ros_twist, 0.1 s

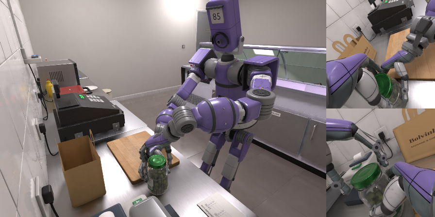R 619 192 68, 13 88 -46, 99 -14 0, 76, tips 15 4 125, 21 94 126, 4 95 125, -13 92 122. L 615 190 137, 0 -1 -100, -55 83 0, 80, tips 15 1 125, 21 -94 126, 4 -94 126, -12 -95 122. Camera 912 704 589, -50 -78 -38, -84 54 -2

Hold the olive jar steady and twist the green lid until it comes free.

right_twist: {linear: {x: 0.000, y: 0.000, z: 0.000}, angular: {x: 0.00, y: 0.00, z: 0.00}}
right_gripper: {position: 0.061}
right_thumb: {thumb_x: 0.000, thumb_y: 0.000, thumb_z: 0.000}
right_index: {index_x: 0.000, index_y: 0.000, index_z: 0.000}
right_middle: {middle_x: 0.000, middle_y: 0.000, middle_z: 0.000}
right_ring: {ring_x: 0.000, ring_y: 0.000, ring_z: 0.000}
left_twist: {linear: {x: 0.000, y: 0.000, z: 0.000}, angular: {x: 0.00, y: 0.00, z: 0.00}}
left_gripper: {position: 0.077}
left_thumb: {thumb_x: 0.000, thumb_y: -0.020, thumb_z: 0.000}
left_index: {index_x: 0.000, index_y: 0.020, index_z: 0.000}
left_middle: {middle_x: 0.000, middle_y: 0.032, middle_z: -0.001}
left_ring: {ring_x: 0.000, ring_y: 0.020, ring_z: 0.000}
